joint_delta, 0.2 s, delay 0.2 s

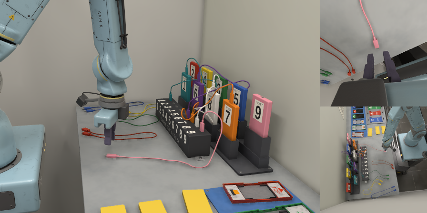R joints -3 30 13 143 -29 12 63, 359 82 858, -4 3 -100, -43 -90 -1, 21. Torso joints 521. Base. Camera 254 -732 1212, 27 91 -31, 96 -27 3

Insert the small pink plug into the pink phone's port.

R644565633443520629376500
